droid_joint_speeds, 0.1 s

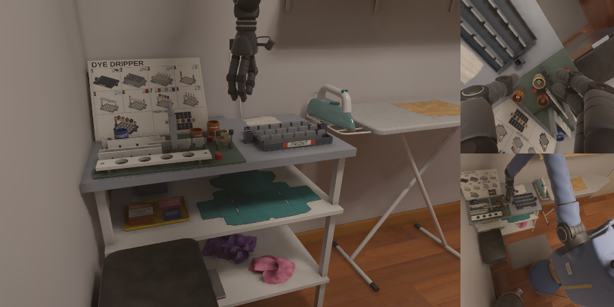R joints 7 121 -74 104 -22 15 48, 218 -924 198, 0 -2 -100, 72 69 -1, 61, tips 0 -43 177, 15 41 178, -15 41 178. Torso joints 922. Base. Camera 619 -34 402, -34 -86 -39, -93 37 0

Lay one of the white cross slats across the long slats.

[0.21, -0.06, -0.07, -0.02, -0.12, -0.05, 0.13, 0.60, 0.000, 0.000, 0.000, 0.000, 0.000, 0.000, 0.000, 0.000, 0.000, 0.003, 0.000, 0.000, 0.00]
